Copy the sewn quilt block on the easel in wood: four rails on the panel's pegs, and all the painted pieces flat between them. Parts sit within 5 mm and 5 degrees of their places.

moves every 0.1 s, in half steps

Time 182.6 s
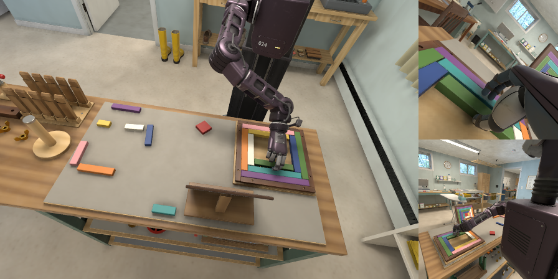C555 R576657337497594466491466406032t513517605i520561606m505562605r492534555l482533550e524596401

R500500489e507492497
R500498496e502498499
hold
hold
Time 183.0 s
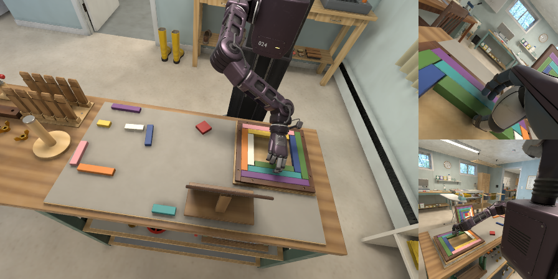C555 R576657335497594466491466406033t512516605i520561606m505562605r492533555l482533550e524596401

Rt500502500
R501500502
Rt500503500
hold
hold
R501500502
hold
Rt500503499
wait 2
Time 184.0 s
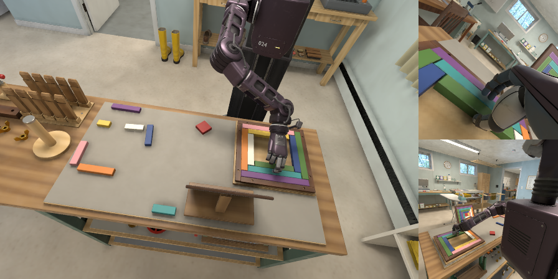C555 R576657335497594466491466406032t513517604i520561606m505562605r492533555l482533550e524596401

R502498505
R502496510
R502490510504500500500
R500480504513500499500t500499501
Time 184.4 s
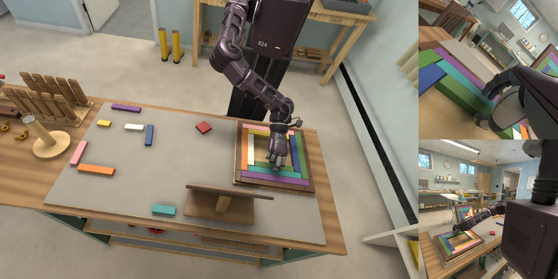C555 R576656336497595468490468406030t513519604i520561606m505562605r492533555l482533550e524596401

R499464498528500499500
R497456497536500497500e502448495
R475462509527500497500e477450502
R445478524514500498500
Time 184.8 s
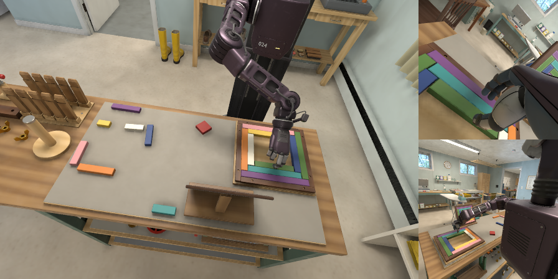C555 R573650338498599486490486401031t513518605i520561606m505562605r492533555l482533550e522587400

R407492541506500499500
R384492549504500500500e390478542
R375496553504500500500e386480554
R375498555506500499500e392482563
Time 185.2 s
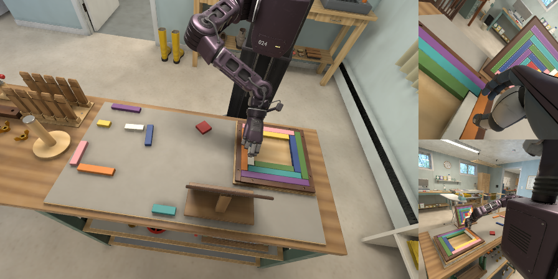C555 R550648347499599489490489401031t513518605i520561606m505562605r492533555l482533550e502583408

R375504555506500499500e398488571
R375500553506500499500e406482579
R374502556506500499500e410488588
R375502555506500499500e418490593
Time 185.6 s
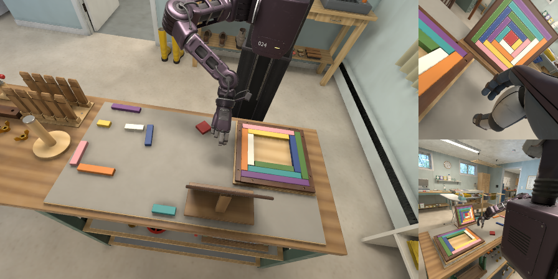C555 R525649358500600493490493401031t513518605i520561606m505562605r492533555l482533550e483580424

R379502553504500500500e433488591
R377504552505500502500
R377504554506500499500
R375502553506500499500e454504599
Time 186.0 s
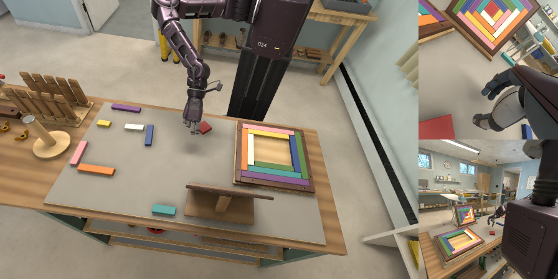C555 R500650368500600497490497401031t513518605i520561606m505562605r492533555l482533550e470579442

R375504553506500499500e463508595
R377502552e470516592
R377504552503500501500e478516584
R377504554503500501500e484514579
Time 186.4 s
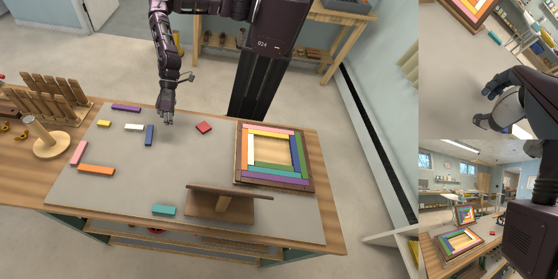C555 R475651378500600499490499401031t513518605i520561606m505562605r492533555l482533550e464581461

R375504555e489516570
R375506555e493518560
R375508555501500502500
R377508552
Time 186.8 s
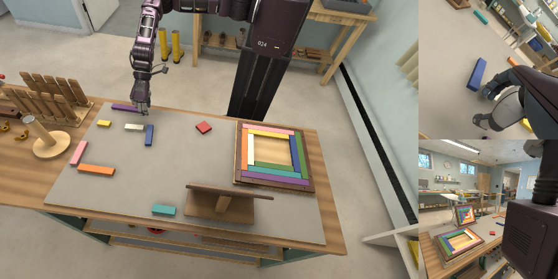C555 R450652389501600500490500401031t513518605i520561606m505562605r492533555l482533550e462584473

R382510550
R395510544
R418510536
R443506525
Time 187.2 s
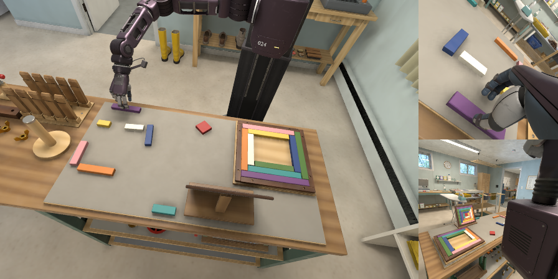C555 R430654398500600500490500401031t513518605i520561606m505562605r492533555l482533550e462587475

R471502513
R491500504
hold
hold
hold
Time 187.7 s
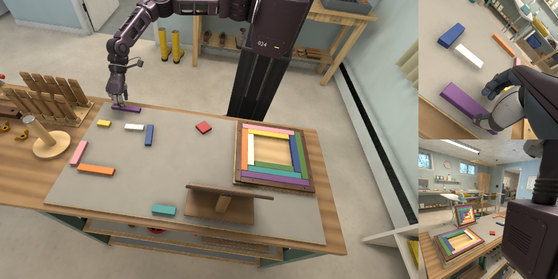C555 R427655399500600500490500401031t513518605i520561606m505562605r492533555l482533550e462588474

hold
R504498500
R506498499
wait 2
R502498499
hold
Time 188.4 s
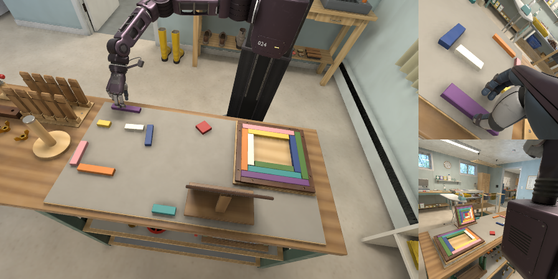C555 R428655398500600500490500401031t513518605i520561606m505562605r492533555l482533550e462588474

R502500499
R503512501
R500524500
R500530500
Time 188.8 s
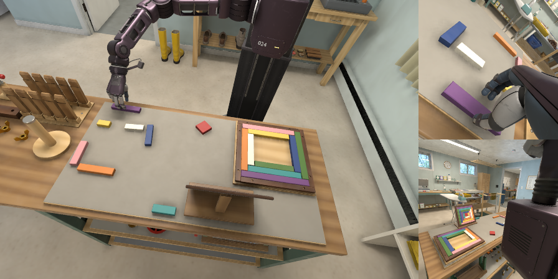C555 R428657398500600500490500401031t513518605i520561606m505562605r492533555l482533550e462589473

R502528499
R503520501
R504512500
hold
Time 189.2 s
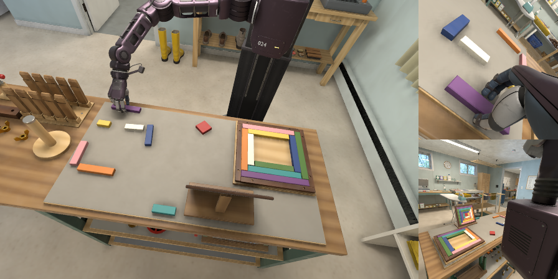C555 R428662398500600500490500401031t513518605i520561606m505562605r492533555l482533550e462591472

hold
hold
Rt500507500i500493500m500495500
hold
Ri500493500m500495500
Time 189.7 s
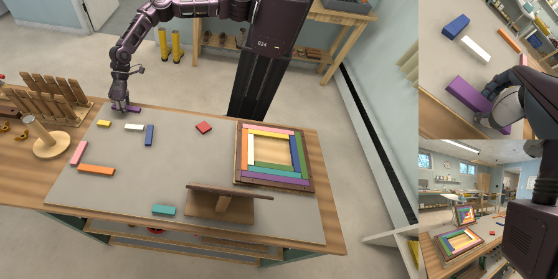C555 R428662398500600500490500401023t513522605i520557606m505558605r492533555l482533550e462591471

Ri500495500m500494500
Rt500500499i500498499m500494500
Rt500503499i500496499m500499499
Rt501511497i499494498m500498498r500500499
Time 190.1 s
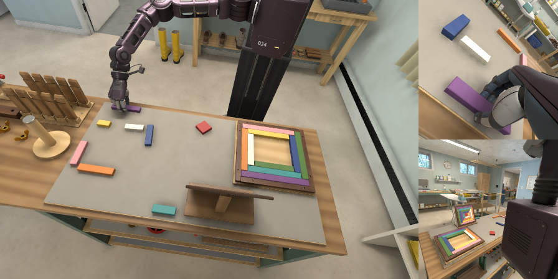C555 R428662398500600500490500401021t512520605i520554606m506554606r492533555l482533550e462591471

Rt502519495i499492498m499496497r500500498l500500498
Rt502522493i498490497m499492497r500500497
Rl501500498
R503490501i498489497r500500498l501500498
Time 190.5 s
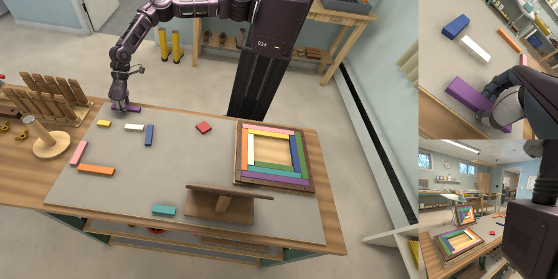C555 R428662398500600500490500401019t512524604i520554606m505555605r492533553l482533548e462591471

R503478501t503519494r500500498
R504460500r500500498l500500498
R512446497
R512450497i499488496r500500498l500500498
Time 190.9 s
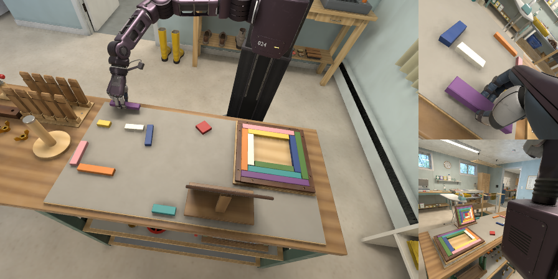C555 R428655398500600500490500401019t512524604i519554606m505555605r492533551l483533546e462589474

R511470500
Re499492503
Rr499501498l500501499
R502500499
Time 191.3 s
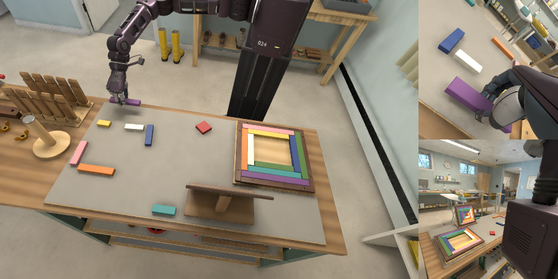C555 R429652398500600500490500401019t512523605i520554606m505555605r492533549l482533545e462587475

hold
hold
R532494493500492500500r500501499l500501499
R563488483500484500500
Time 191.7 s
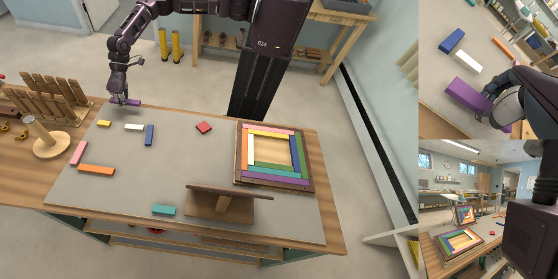C555 R430652398500600500491500400019t512523605i520554606m505555605r492534548l482534544e462587475

R595484473500474500500
R615486469500470500500
R625488467499466498500
R626490464499466498500
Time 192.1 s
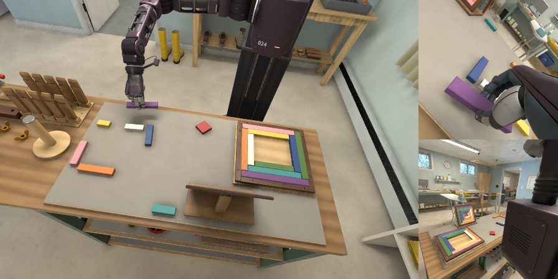C555 R451649392500600500511500401019t512523605i520554606m505555605r492535547l482535543e462586476

R626494464501464497500
R629496465502464499500
R625498467502464499500
R624498465499466498500
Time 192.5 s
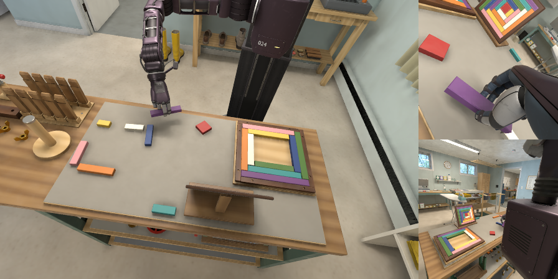C555 R475649385500600501534501406019t512523605i520554606m505555605r492535547l482535543e462586469

R626498464499466498500
R627500466499466498500
R625500467499464498500
R626500464499464498500
